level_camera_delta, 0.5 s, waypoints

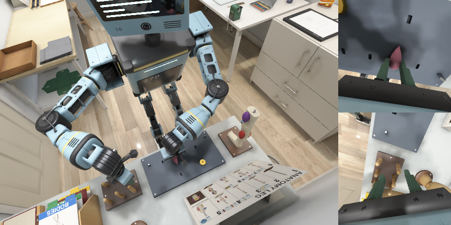R -263 750 195, 0 100 0, 81 0 -58, 49. L -71 888 337, -4 99 10, -92 0 -40, 27. Base. Camera 907, -9 82 57, 99 11 0

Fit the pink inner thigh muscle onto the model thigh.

R500500500 L482445542500500500473 B500500500
